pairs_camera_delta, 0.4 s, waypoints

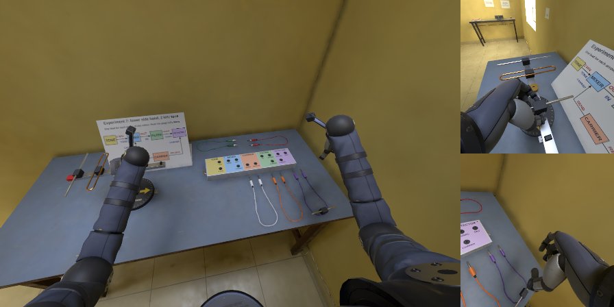R 393 6 690, 0 70 72, 80 -43 42, 25, tips 16 19 107, 16 74 107, 6 44 74, -10 41 66, -22 39 59. L -415 51 708, -10 18 98, 98 -18 13, 16, tips 15 -25 124, 15 -69 126, 6 -43 71, -10 -41 62, -22 -40 56. Base. Head -12 45. Camera 754, 0 -70 -71

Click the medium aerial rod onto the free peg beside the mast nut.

R: position x=+0 y=+0 z=+0 grip=+1 thumb thumb_x=+0 thumb_y=+0 thumb_z=-1 index index_x=+1 index_y=+0 index_z=+0 middle middle_x=+0 middle_y=+0 middle_z=+0 ring ring_x=+0 ring_y=+0 ring_z=+0 little little_x=+0 little_y=+0 little_z=+0 | L: position x=+0 y=-7 z=-7 rotation rx=-3.2 ry=+0.7 rz=+0.4 grip=+1 thumb thumb_x=+0 thumb_y=+0 thumb_z=+0 index index_x=+0 index_y=+1 index_z=+0 middle middle_x=+0 middle_y=+0 middle_z=+2 ring ring_x=+0 ring_y=+0 ring_z=+3 little little_x=+1 little_y=+1 little_z=+3 | base forward=+0 left=+0 turn_left=+0.0
